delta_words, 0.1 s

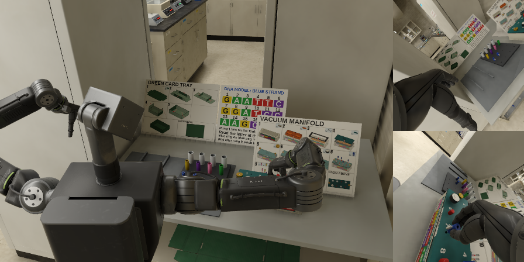R 269 847 1061, 2 100 6, -78 -2 62, 7, tips 13 28 104, 20 49 105, 5 47 106, -8 34 52, -16 31 49. L -446 606 1095, 0 100 0, -46 0 -89, 81, tips 13 10 103, 18 -89 104, 3 -90 105, -11 -90 102, -24 -88 86. Base. Camera 1780, -2 50 86, 100 4 0

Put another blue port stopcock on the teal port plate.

R down 1 tipaway 1 close 7t500508498i499496499m500495498r500500500l501500500 L right 0 tipaway 0 B500500500
